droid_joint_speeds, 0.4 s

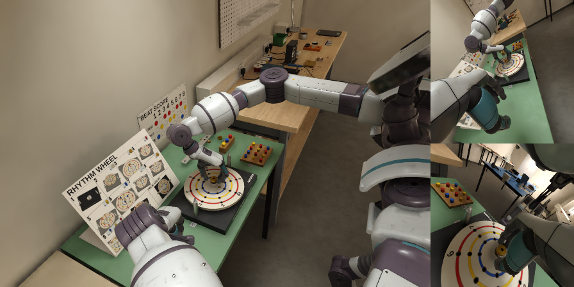R joints 114 15 -101 75 116 -106 -138, 682 -2 104, -1 1 -100, -95 -32 0, 36, tips 22 30 154, 33 87 155, 9 86 155. L joints 96 83 -69 112 111 -62 -43, 598 387 215, 1 0 -100, -41 91 0, 42, tips 22 -27 153, 34 -89 154, 9 -89 154. Torso joints 445. Base. Camera 246 748 923, 39 -70 -60, -89 -46 -4

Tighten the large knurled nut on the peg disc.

[0.05, -0.03, -0.08, 0.01, -0.01, -0.01, -0.18, 0.70, 0.000, 0.000, 0.000, 0.000, 0.000, 0.000, 0.000, 0.000, 0.000, 0.00, 0.00, 0.00, 0.00, 0.00, 0.00, 0.00, 0.64, 0.000, 0.000, 0.000, 0.000, 0.000, 0.000, 0.000, 0.000, 0.000, -0.001, 0.000, 0.000, 0.000]
